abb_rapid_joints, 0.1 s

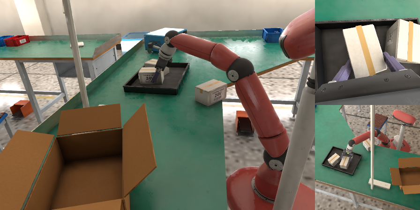R joints -20 25 -10 57 7 66 -36, 688 165 54, 51 14 -85, 66 -70 27, 89. Torso joints 187. Camera -290 742 475, 76 -44 -47, -53 -84 -7
MoveAbsJ [-20.1,25.1,-9.9,57.4,6.7,66.0,-36.0], vmax, fine, tool0;
g_MoveTo 89.0;
Set_torso [187.1];

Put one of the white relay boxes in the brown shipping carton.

MoveAbsJ [-21.8,20.3,-10.7,64.8,4.8,63.7,-34.1], vmax, fine, tool0;
g_MoveTo 62.0;
